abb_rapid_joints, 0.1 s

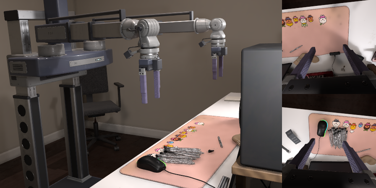R joints 16 134 169 0 -90 -16, 726 -367 244, 0 0 -100, 0 100 0, 80. L joints 0 156 187 0 -90 0, 793 170 244, 0 0 -100, 0 100 0, 80. Torso joints 743. Camera 1275 -1326 479, -51 84 -20, 86 51 -5
T_ROB_R: MoveAbsJ [16.2,134.2,168.8,0.0,-89.9,-16.2], vmax, fine, tool0;
T_ROB_R: g_MoveTo 80.0;
T_ROB_L: MoveAbsJ [0.0,155.6,187.0,0.0,-90.0,0.0], vmax, fine, tool0;
T_ROB_L: g_MoveTo 80.0;
Set_torso [742.9];

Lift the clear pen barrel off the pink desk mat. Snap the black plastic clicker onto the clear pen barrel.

T_ROB_R: MoveAbsJ [16.2,134.2,168.7,0.2,-89.8,-16.5], vmax, fine, tool0;
T_ROB_R: g_MoveTo 75.0;
T_ROB_L: MoveAbsJ [0.0,155.8,187.1,0.2,-89.9,-0.2], vmax, fine, tool0;
T_ROB_L: g_MoveTo 75.0;
